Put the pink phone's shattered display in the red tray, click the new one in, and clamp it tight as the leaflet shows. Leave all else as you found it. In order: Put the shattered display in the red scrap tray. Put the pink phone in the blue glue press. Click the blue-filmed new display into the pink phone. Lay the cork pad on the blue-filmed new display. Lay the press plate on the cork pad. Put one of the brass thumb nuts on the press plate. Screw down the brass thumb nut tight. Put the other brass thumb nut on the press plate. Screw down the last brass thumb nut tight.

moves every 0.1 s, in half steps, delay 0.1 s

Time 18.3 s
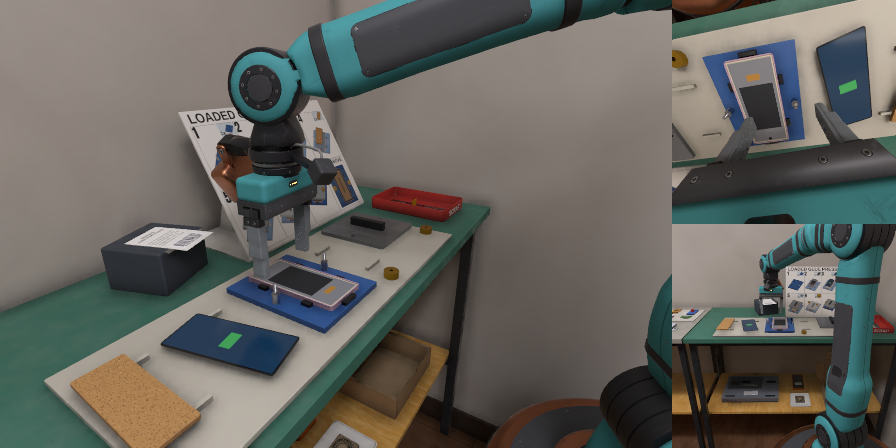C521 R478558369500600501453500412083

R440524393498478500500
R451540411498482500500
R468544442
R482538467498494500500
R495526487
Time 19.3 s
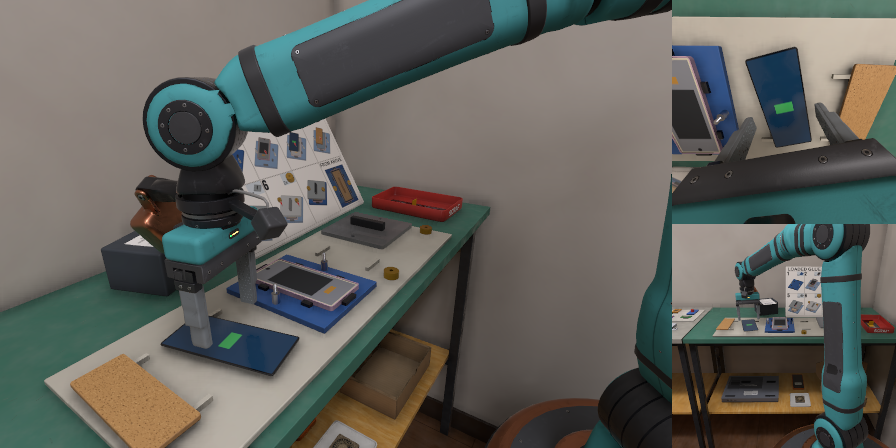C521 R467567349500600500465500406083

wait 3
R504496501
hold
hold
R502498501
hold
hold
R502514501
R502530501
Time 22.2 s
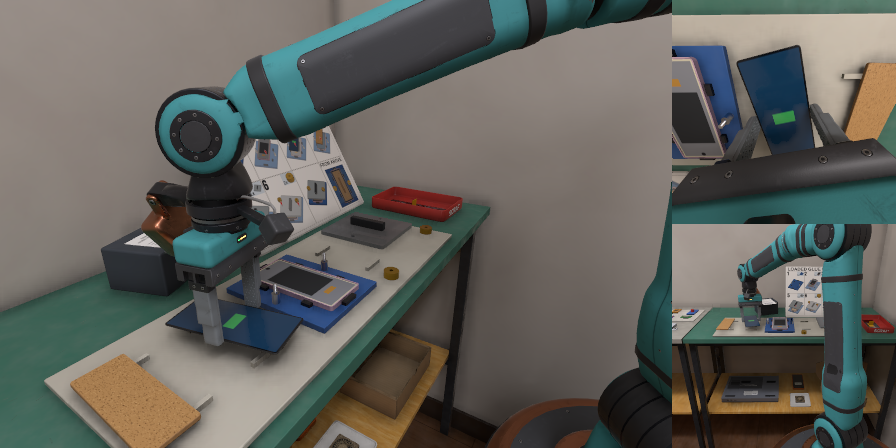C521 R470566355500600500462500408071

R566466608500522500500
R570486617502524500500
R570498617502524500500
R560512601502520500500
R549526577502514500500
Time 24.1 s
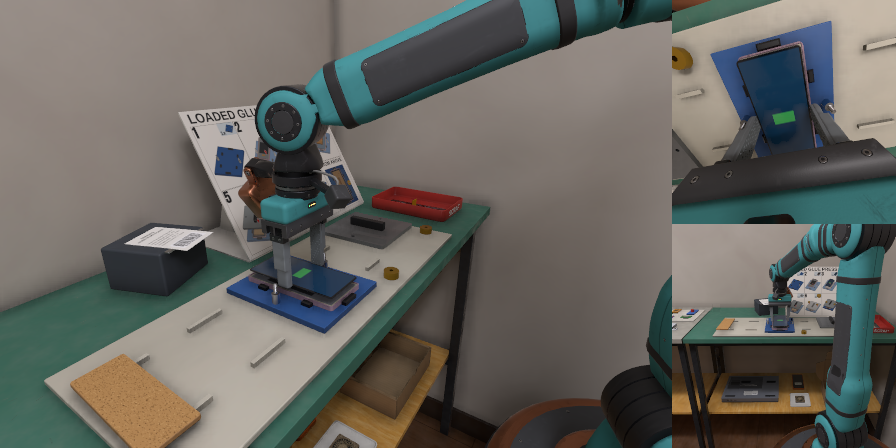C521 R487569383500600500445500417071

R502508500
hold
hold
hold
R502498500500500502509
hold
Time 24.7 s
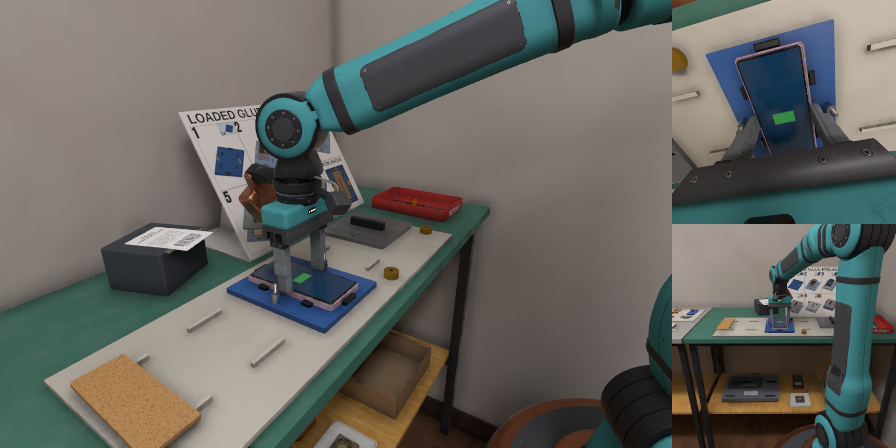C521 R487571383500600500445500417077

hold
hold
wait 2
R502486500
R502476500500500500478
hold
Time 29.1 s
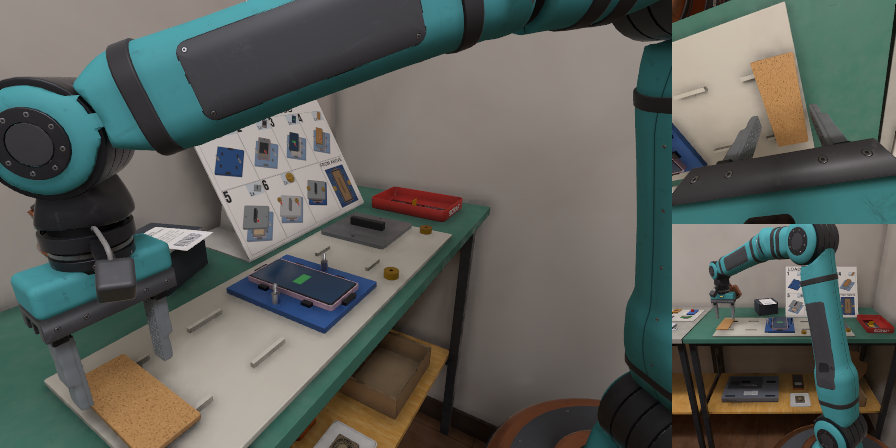C521 R448567326500600500441500419068

R502534501
R502522501
R502512501
hold
hold
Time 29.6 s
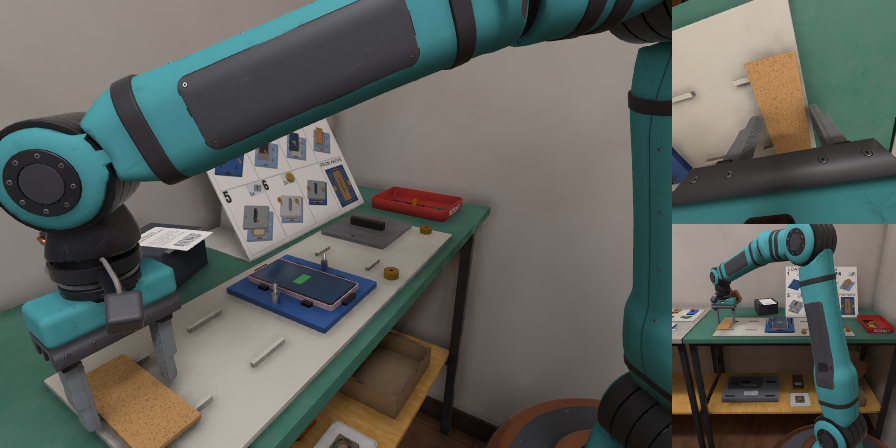C521 R448573326500600500441500419068

hold
R502498500500500500488
hold
hold
R502498501500500500497
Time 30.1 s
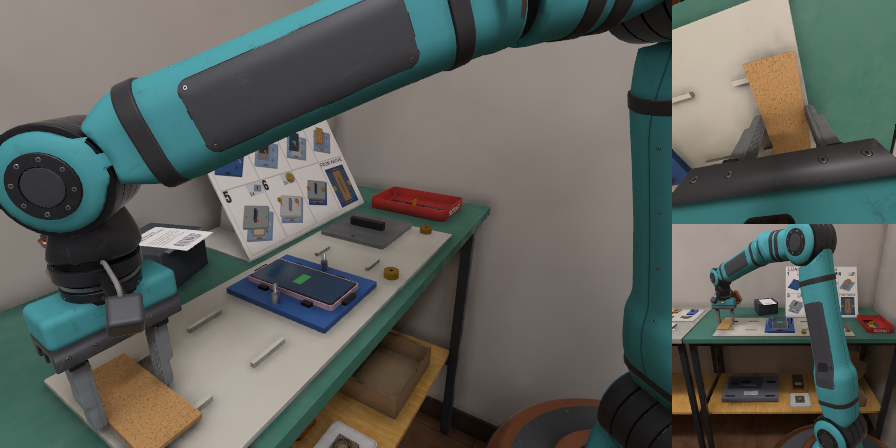C521 R448573326500600500441500419058

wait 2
R505474505
R511450514
R530432540500498500500
R551430570
R568448597
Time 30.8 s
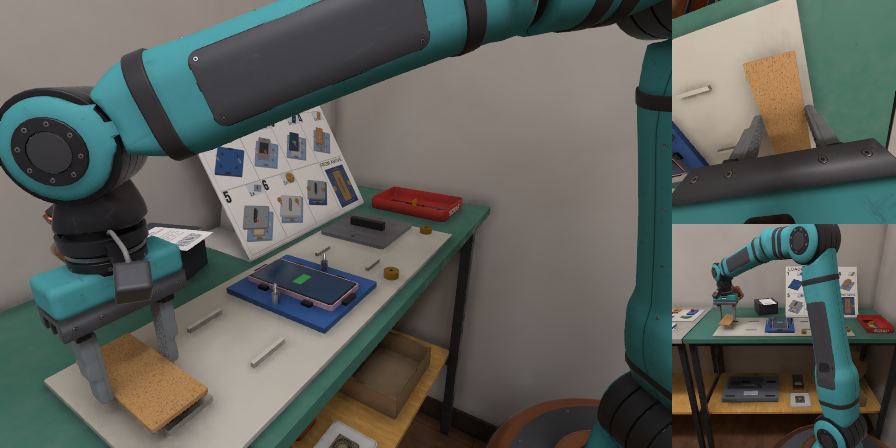C521 R452565331500600500442500419058

R577466611500498500500
R583484616
R583492618
R583496620502498500500
R583498620502496500500
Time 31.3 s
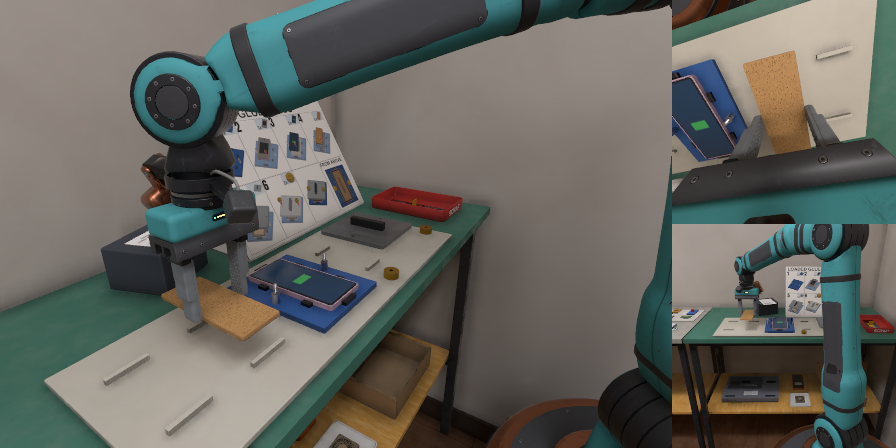C521 R468561355500600499442499418058

R585500620
R583504618
R576514607502498500500
R565524594
R546532565
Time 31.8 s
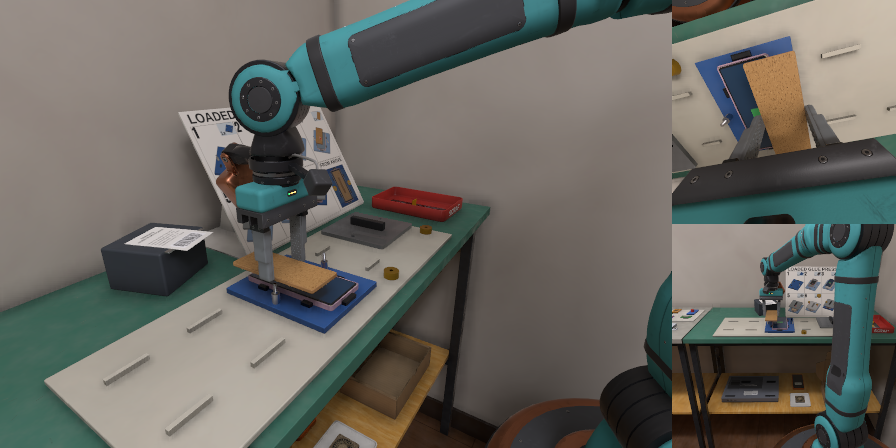C521 R484563378500600499444500417058

R528530539
R512522516
R505514505
R502506501
hold
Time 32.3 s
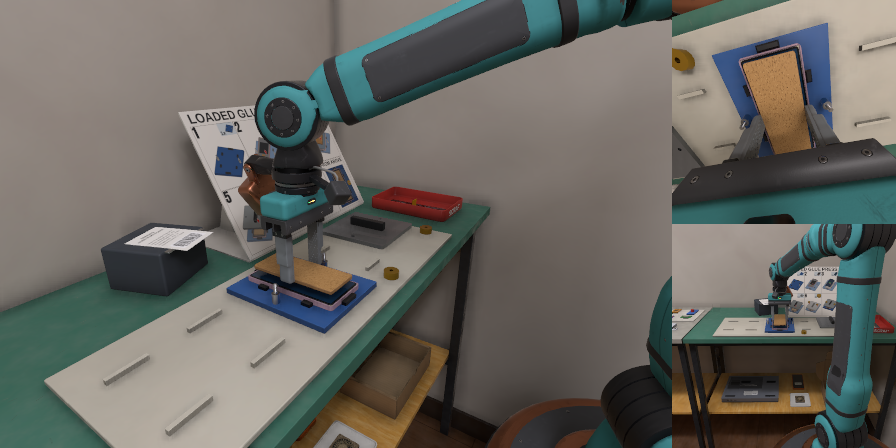C521 R487568383500600500444500417058

hold
hold
R502506500
R502512500
R502514500
R502508500
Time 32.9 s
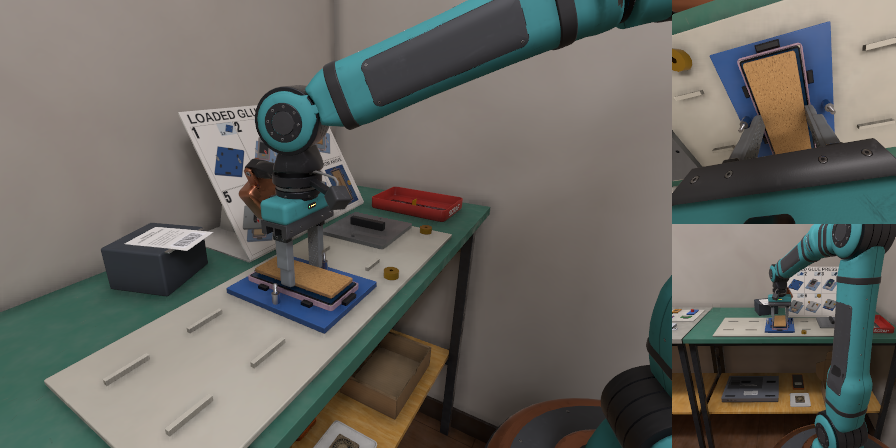C521 R487570383500600500444500417058

hold
R502500500
hold
hold
R502500500500500500511
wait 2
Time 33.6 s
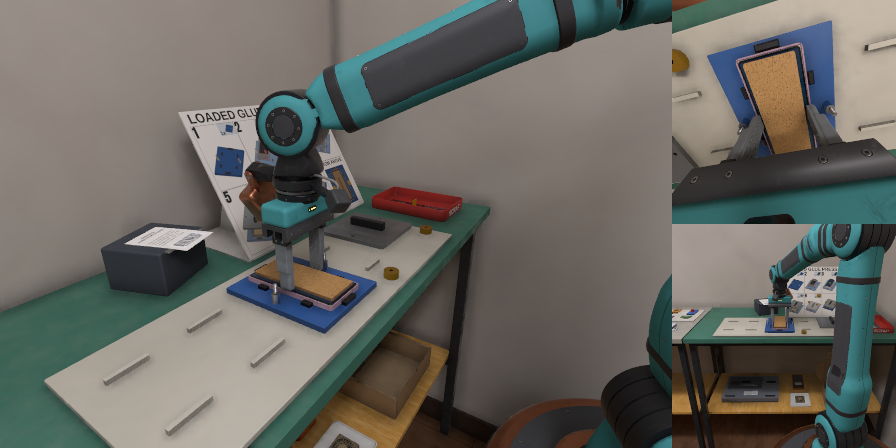C521 R487571383500600500444500417069

hold
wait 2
R502472501
R506450509500500500492
R522442542
R541450579500500500485
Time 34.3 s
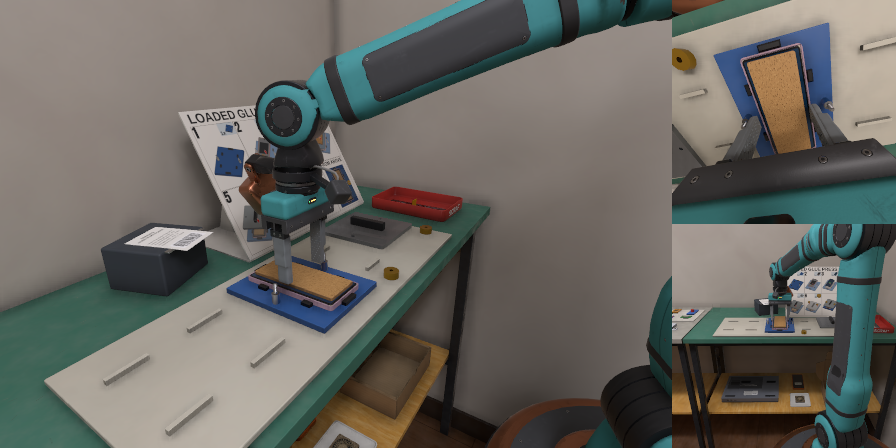C521 R488565385500600500444500417061

R554468609
R561480621500500500492
R564490627
R565496629500500500493
R565498631
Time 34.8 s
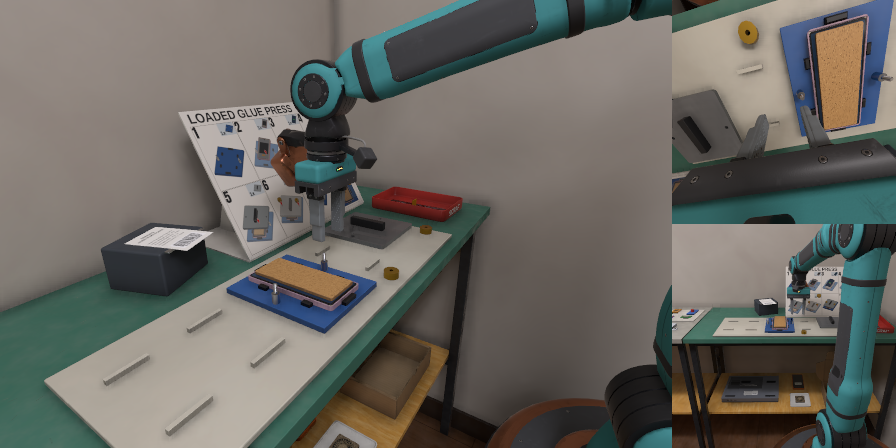C521 R499561408500600499444499417039

R565500631502500500492
R567500630
R565502629502500500495
R560508617
R553514603
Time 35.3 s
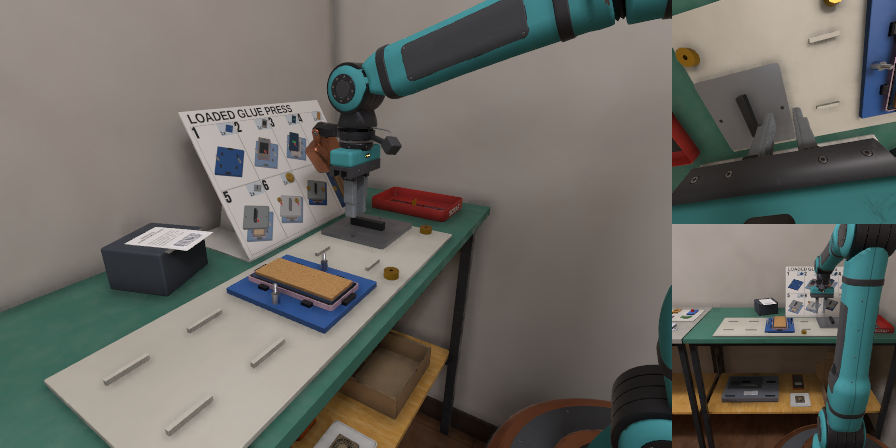C521 R512561435500600499444499417026

R538518573
R525518546
R513516522
R506512509
R502506501
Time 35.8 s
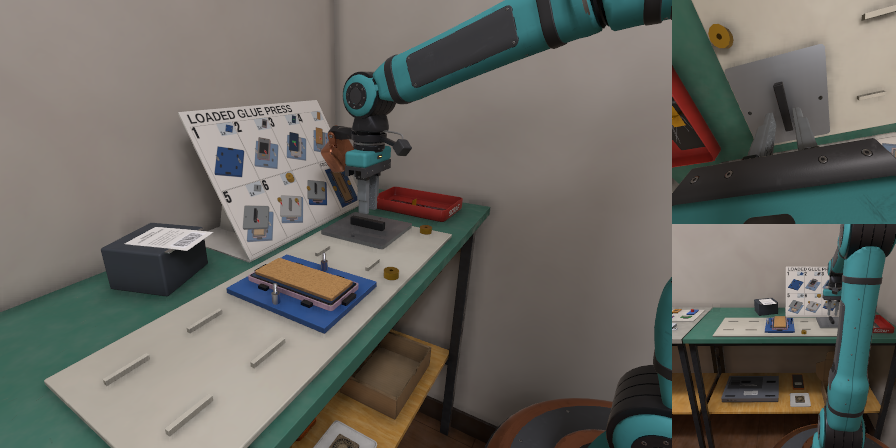C521 R517565445500600499444499417026

hold
hold
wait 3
R499498496
hold
hold
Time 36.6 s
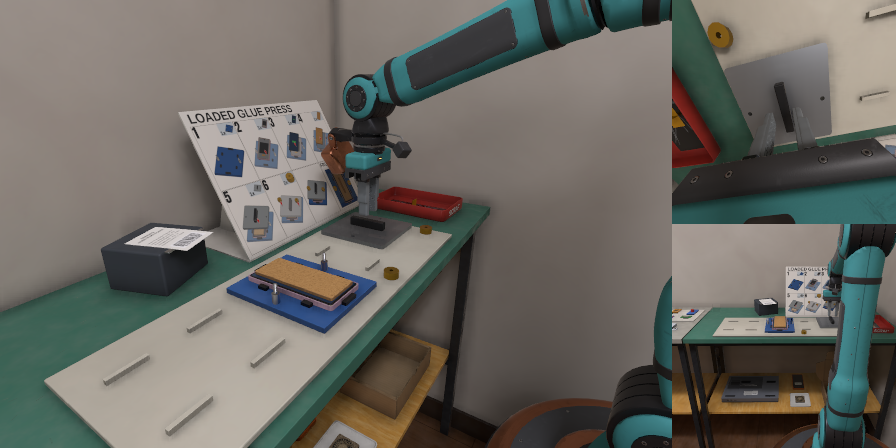C521 R517566445500600500444500417026

hold
hold
R501514498
R501530498
R501538498
R501532498
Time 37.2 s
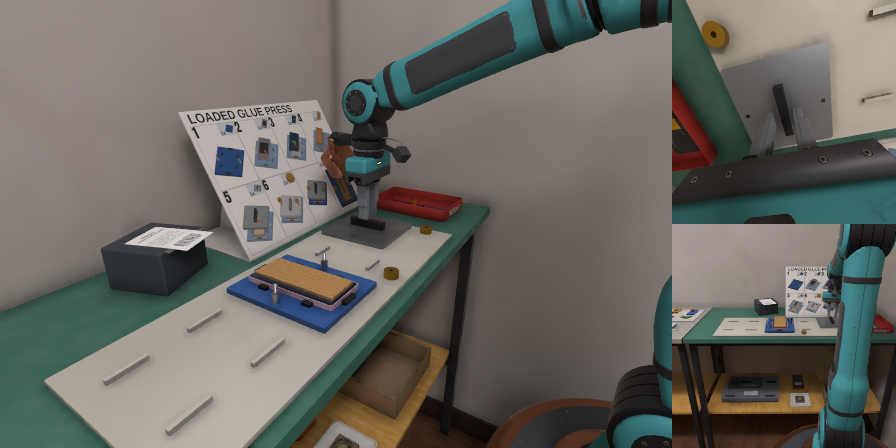C521 R517570445500600500444500417026

R501522498
R501512498
hold
hold
hold
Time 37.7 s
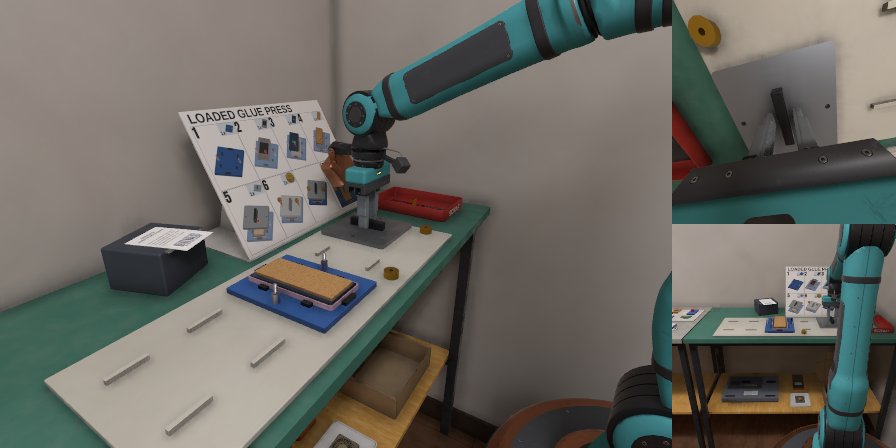C521 R517573444500600500444500417026

R502498500500500500484
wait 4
R501498498500500500490
hold
hold
hold
R500498500
hold
hold
hold
R499476496
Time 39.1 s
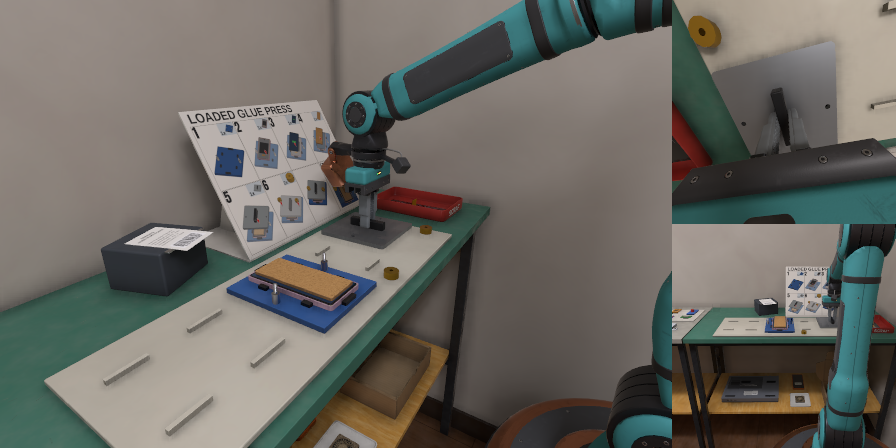C521 R517573444500600500444500417014

R498452490
R489424472
R478408450
R463420422
R453440402
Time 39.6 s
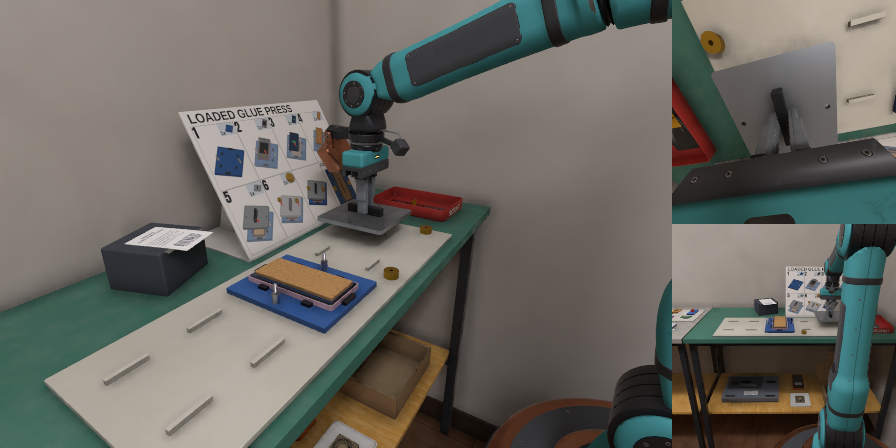C521 R514560438500600500444500417014

R447466387
R444482382
R443492378
R443494378
R443496378
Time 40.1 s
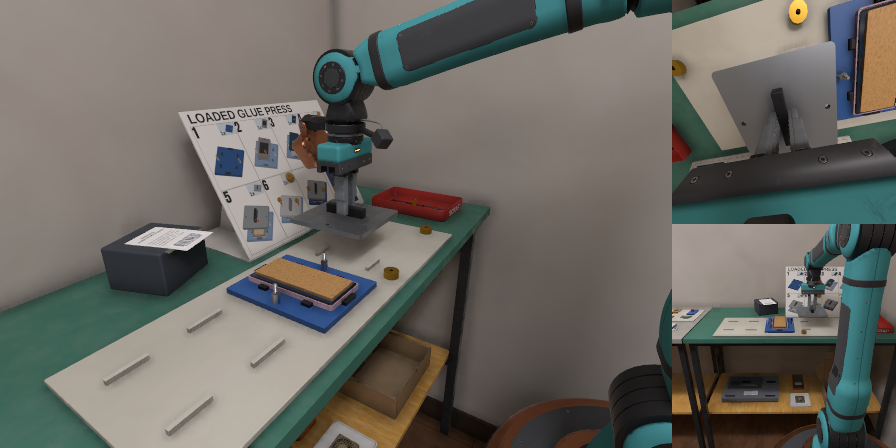C521 R502556414500600500444500417014

R443496378
R443498378
R444502382
R451508394
R459512413
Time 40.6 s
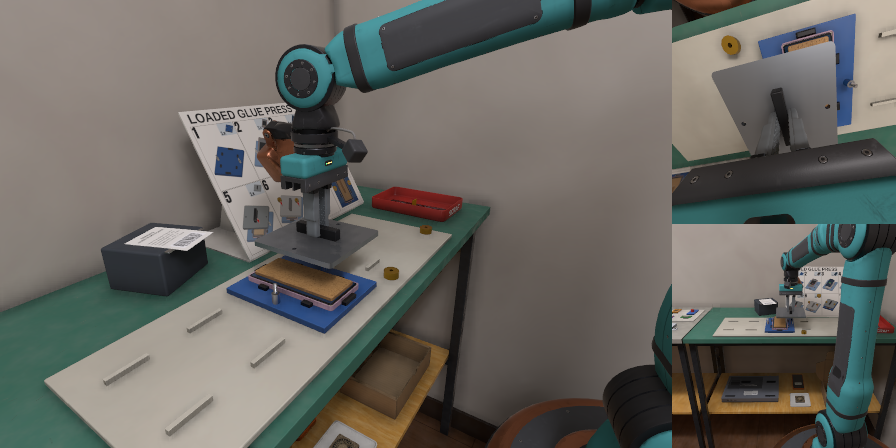C521 R490557390500600500444500417014

R474514440
R485514462
R494512483
hold
R500502498
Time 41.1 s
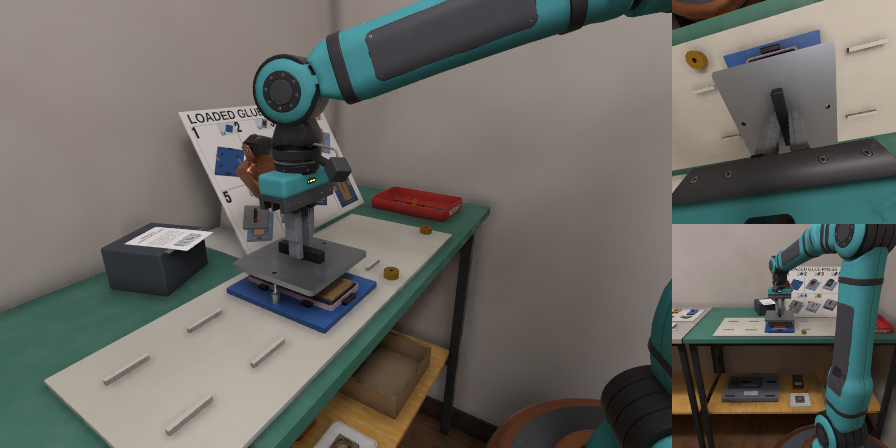C521 R487561382500600500444500417014

hold
hold
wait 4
R504494501
hold
hold
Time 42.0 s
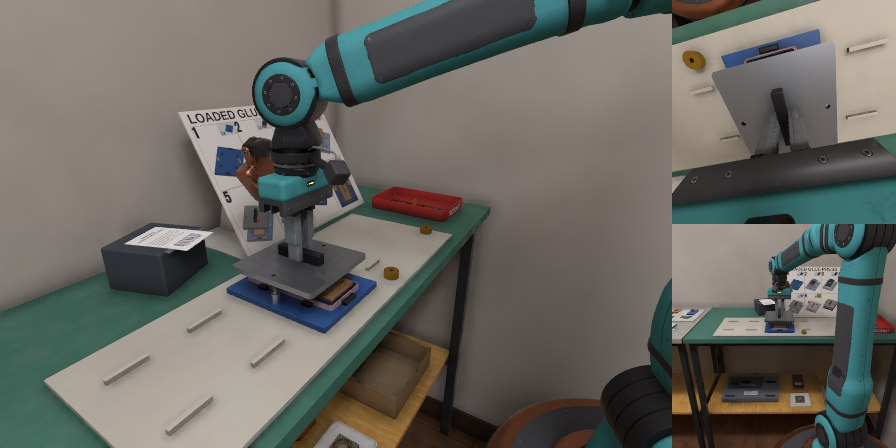C521 R487561382500600500444500417014

R502496501
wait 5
R502502500
R500510502
R500516502
R500518502
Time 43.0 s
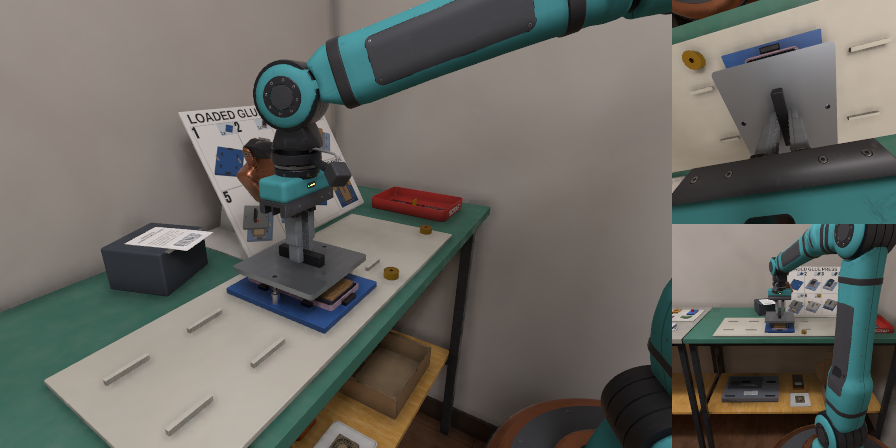C521 R487563383500600500444500417014

R502516500
R502512500
R502506500
R502502500
hold
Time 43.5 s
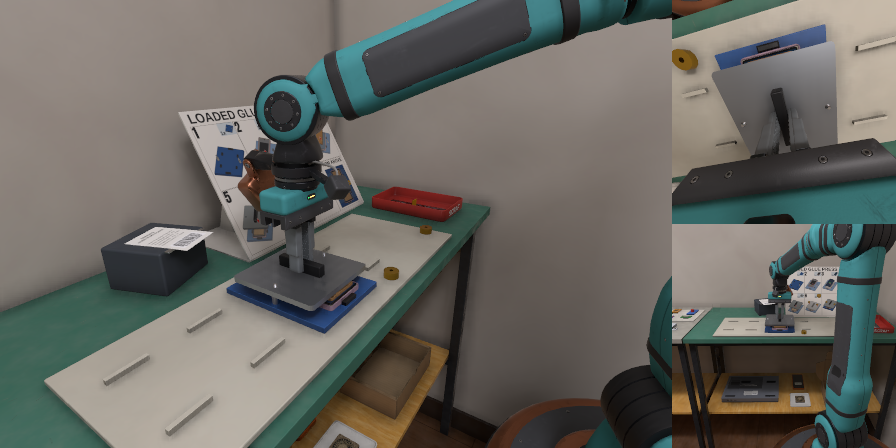C521 R487566383500600500444500417014

hold
R502494500
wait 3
R502498500500500500512
hold
hold
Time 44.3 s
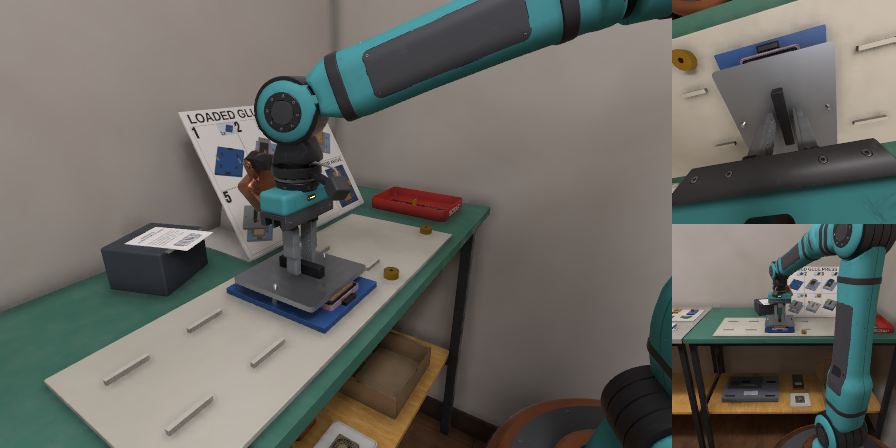C521 R487566383500600500444500417026

hold
hold
R504478501500498500500
R509462502500490500503
R533460509500456502500
R561470517500420502500
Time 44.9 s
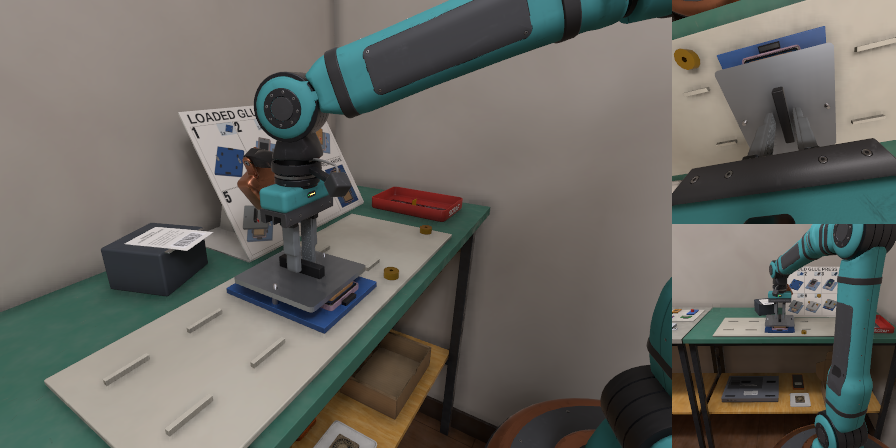C521 R487563383500600500447500415029

R584484524500392500500
R594490525500380500504
R595496527500374500500
R596500525500372500500
R596504525500372500500
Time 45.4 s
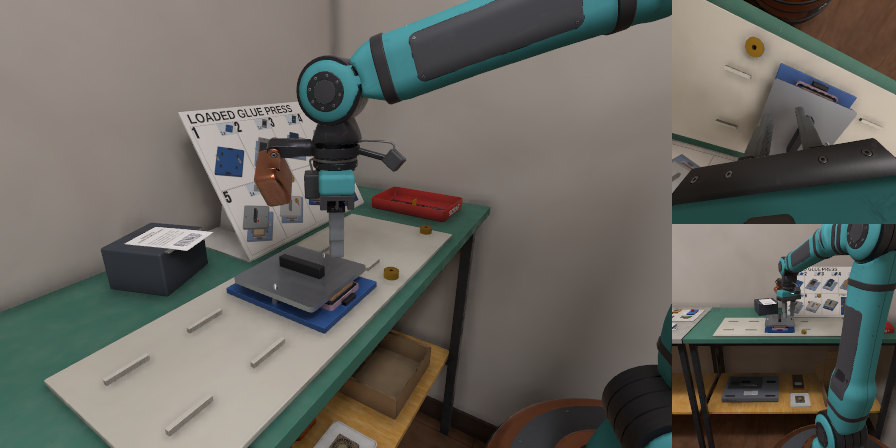C521 R504560388500600500522500402033

R594510525500376500503
R584518524500390500500
R568526519500410500500
R546528512502440500500
R526526506502466500500
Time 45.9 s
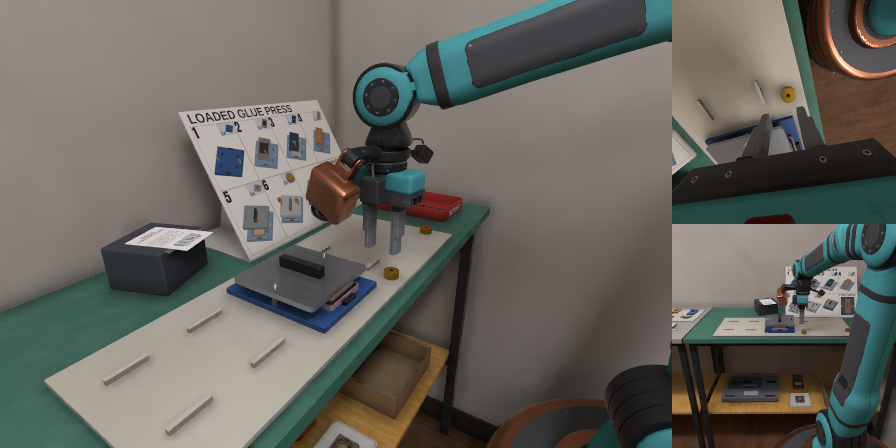C521 R521564392500600499585500447036

R513518501
R506512501500494498500
hold
hold
hold
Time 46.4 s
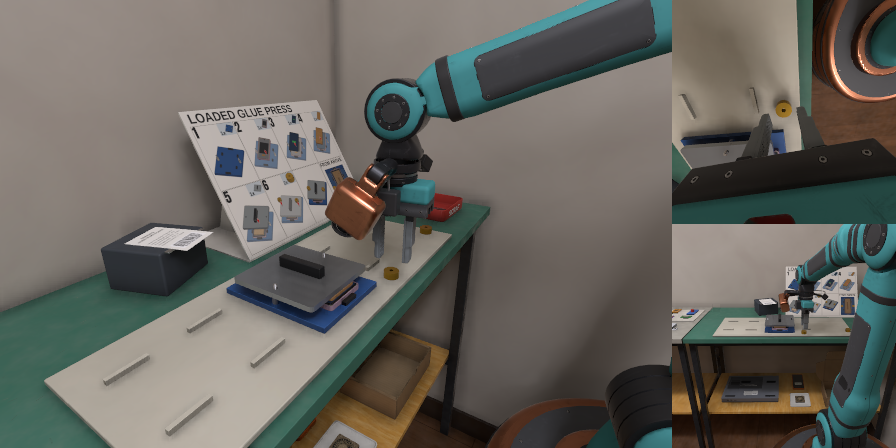C521 R523568393500600500590500456036

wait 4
R500514498
R500530498
R500538498
R500534498
R501524498
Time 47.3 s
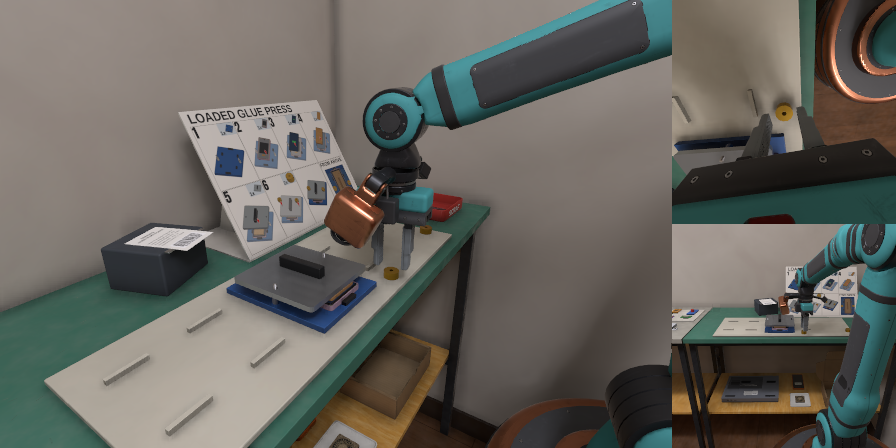C521 R523572393501600500590499456036

R502514500
hold
hold
hold
R502498500500500500486
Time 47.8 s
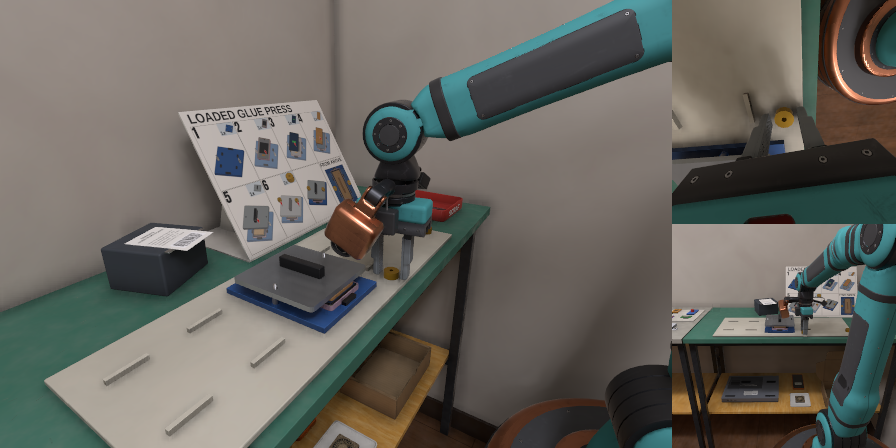C521 R523575393500600500590500456036

hold
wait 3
R500498498500500502495
hold
R502498500
R502498500500500500500
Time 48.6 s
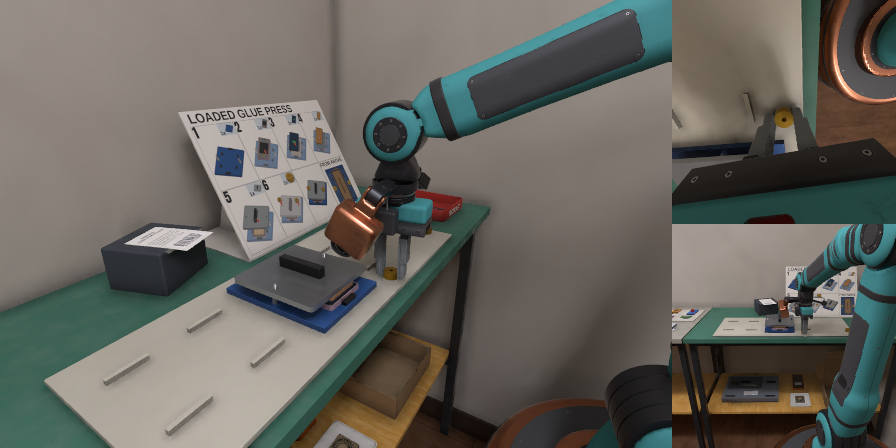C521 R523575393500600500590500456025

hold
R502494500
R500476498500498500500
R493452496500492500500
R474426486500470500500
R449414473500446500500
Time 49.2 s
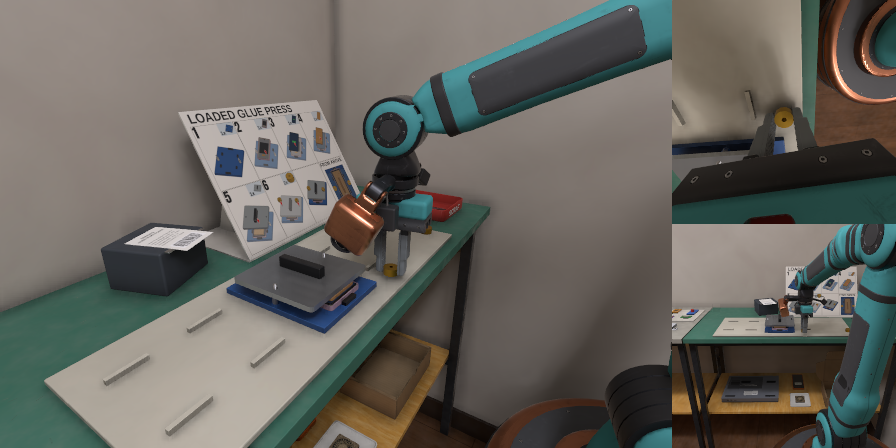C521 R522571392500600500591500458025

R421426459500416500500
R399448447500394500500
R388472442500380500500
R381486437498374500500
R378496436498372500500
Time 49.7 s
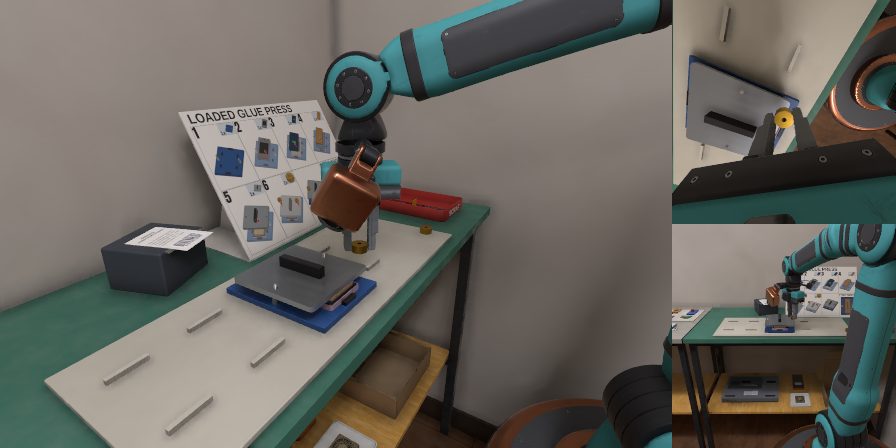C521 R504559383500600501597500523025

R381502437498374500500
R395508444500386500500
R411514453500404500500
R439518467500432500500
R462518480499458502500
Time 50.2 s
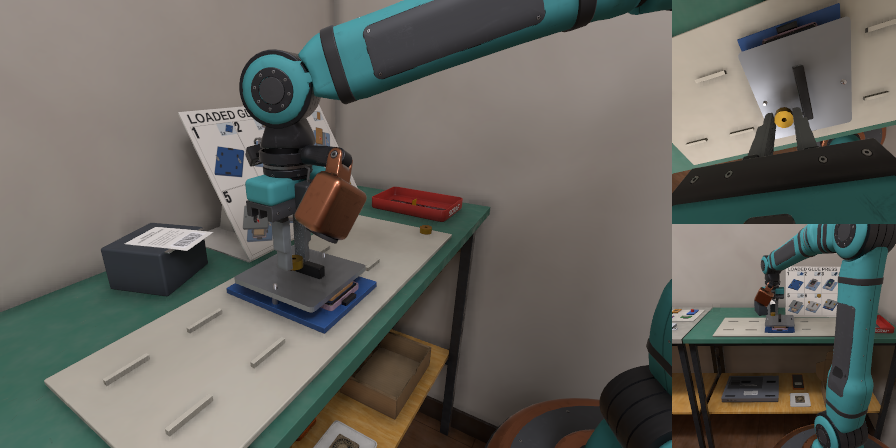C521 R482560372501600500550499587025

R486514491
R495508497
R500504500500498500500
hold
hold
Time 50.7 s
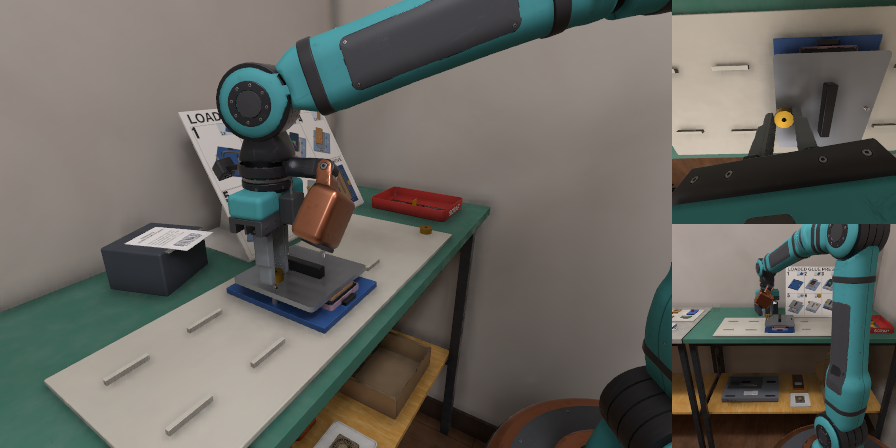C521 R478563370500600500538500592025

hold
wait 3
R502506500
R502512500
R500514500
R502510500
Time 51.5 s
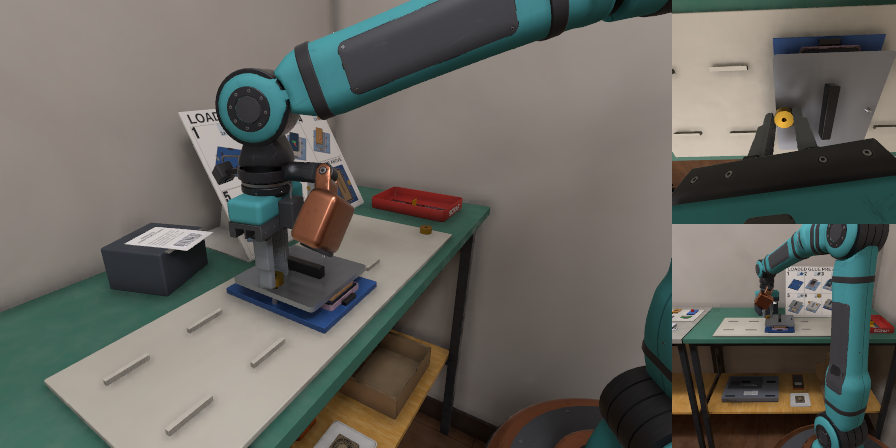C521 R478565370500600500538500592025

R502506500
hold
hold
R502500500500516500490
R502500500500536500500
R502500500500572500500
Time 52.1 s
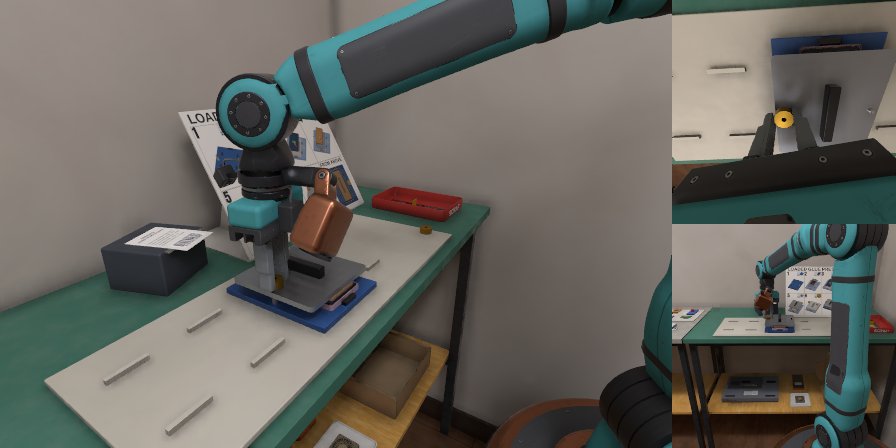C521 R478566370500600500545500589025

R502500500500604500500
R502500500500626500500
R502500500500636500500
R502500500500638500500
R502500500500640500500
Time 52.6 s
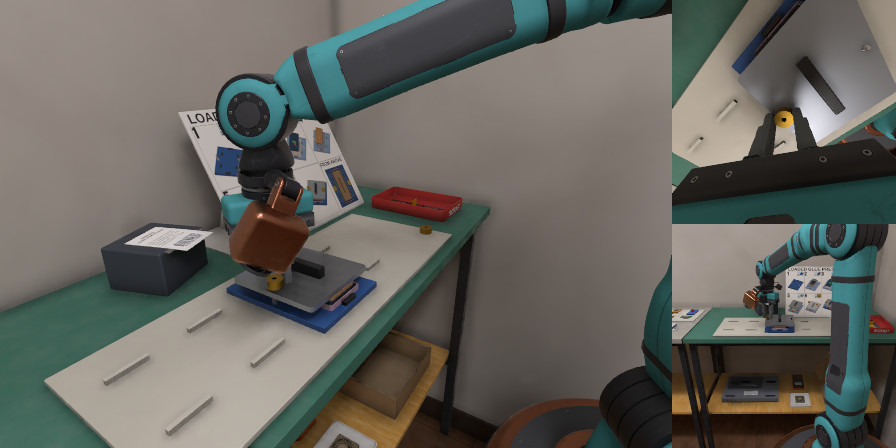C521 R478566370500600500596500526025

R502500500500640500500
R502500500500640500500
R501500498500640500500
R501500498500640500500
R502500500500642500500
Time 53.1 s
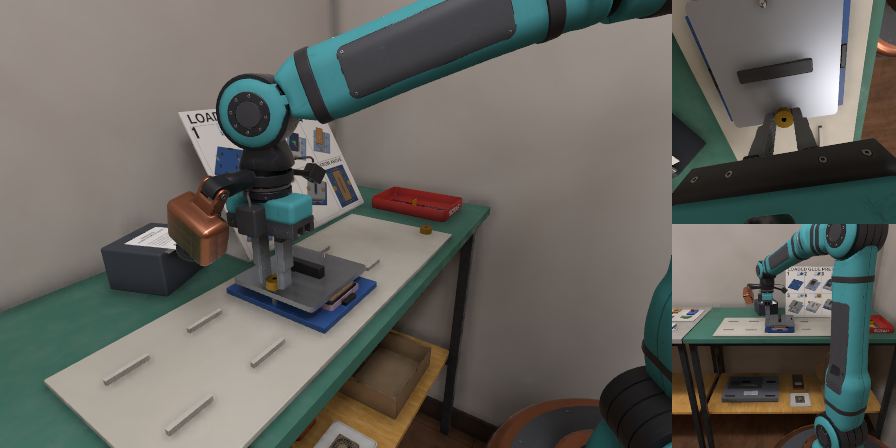C521 R478566370500600500575500434025

R502500500500642500500
R502500500500642500500
R502500500500640500500
R502500500500640500500
R502500500500640500500
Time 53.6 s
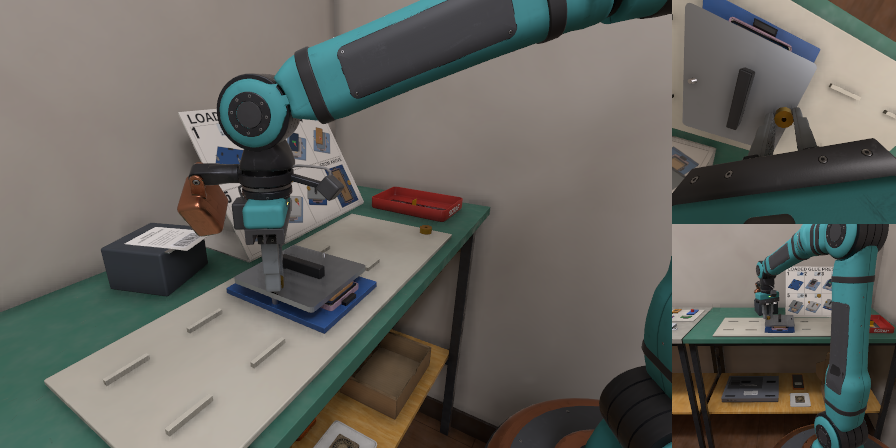C521 R478566370500600500484500401025

R502500500500640500500
R502498500500640500500
R502498500500640500500
R502498500500642500500
R502498500500640500500
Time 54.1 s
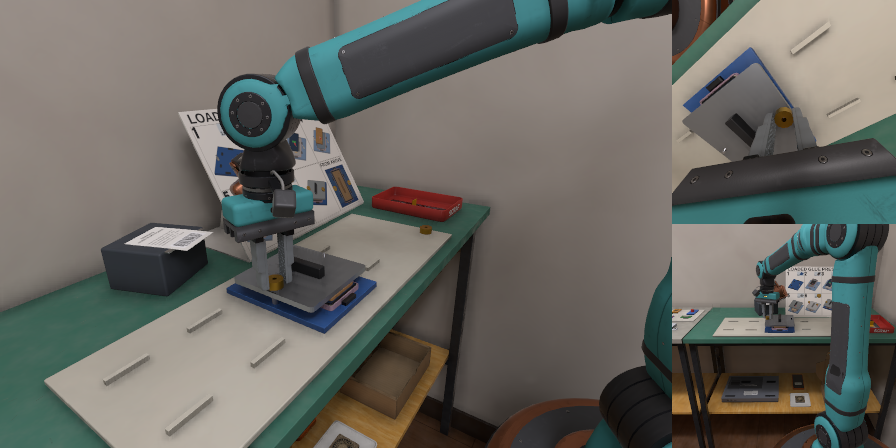C521 R478566370500600500408500460025

R502498500500640498500
R502498500500640498500
R502498500500640500500
R502498500500638500500
R502498500500638500500
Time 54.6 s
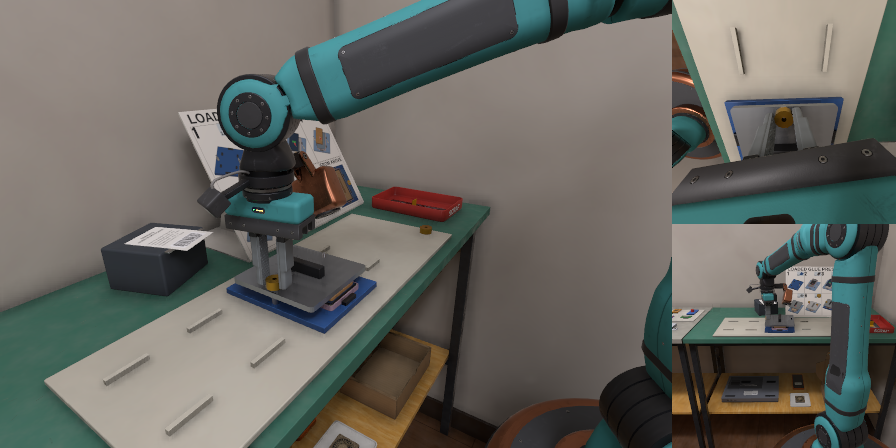C521 R478566370500600500417500556025

R502498500500638500500
R502498500500632500500
R502498500500596500500
hold
R502498500498520500500
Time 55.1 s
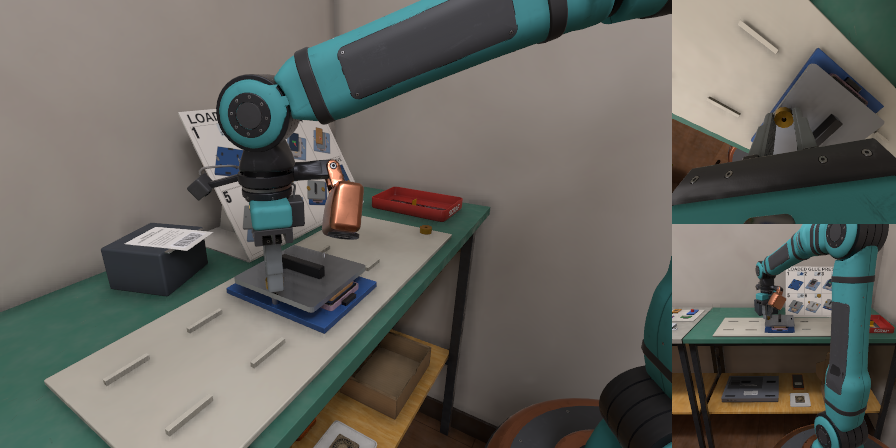C521 R478566370500600500481500598025

hold
hold
hold
R502498500500454500510
R502498500500410500508
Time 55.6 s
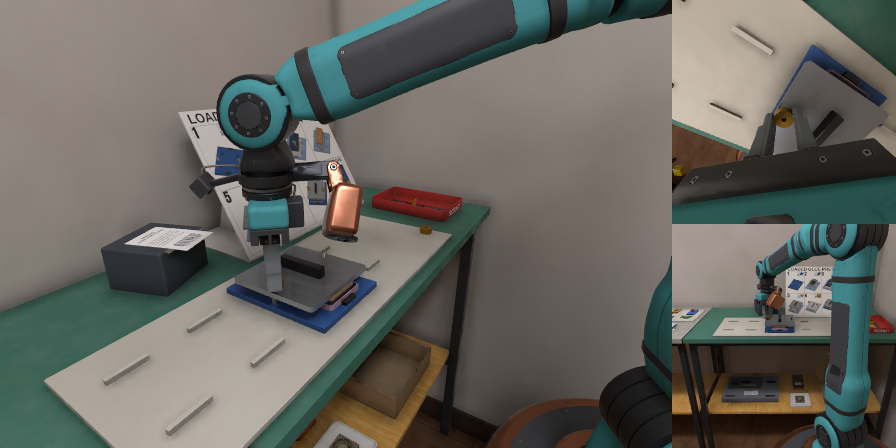C521 R478566370500600500479500598034

R502498500500374500500
R502498500500362500500
R502498500500358500500
R502498500500358500500
R502498500500358500500
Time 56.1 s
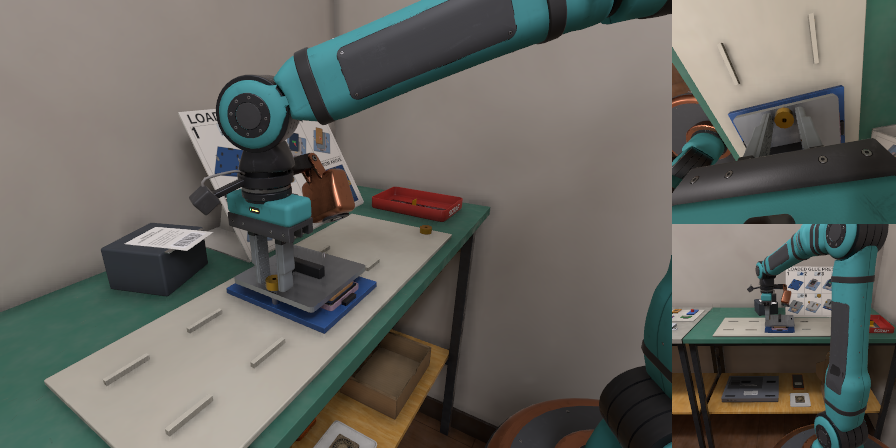C521 R478566370500600500408500540033

R502496500500358500500
R502496501500356500500
R502496501500356500500
R502498501500358502500
R502498500499358502500
